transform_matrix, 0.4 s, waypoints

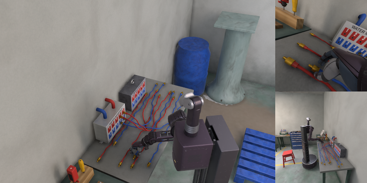R 310 -318 23, 21 23 -95, 85 -52 6, 26, tips 13 20 104, 19 59 105, 5 59 105, -8 34 55, -18 33 50. Base. Camera 368 852 1508, -6 -78 -62, -99 10 -3
matrix: 0.482 0.851 0.210 0.310 0.822 -0.522 0.227 -0.318 0.302 0.063 -0.951 0.023; gripper: 0.026; thumb: 0.013 0.020 0.104; index: 0.019 0.059 0.105; middle: 0.005 0.059 0.105; ring: -0.008 0.034 0.055; little: -0.018 0.033 0.050
base: 0.000 0.000 0.000

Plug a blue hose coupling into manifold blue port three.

matrix: 0.482 0.851 0.210 0.318 0.822 -0.522 0.227 -0.322 0.303 0.063 -0.951 0.021
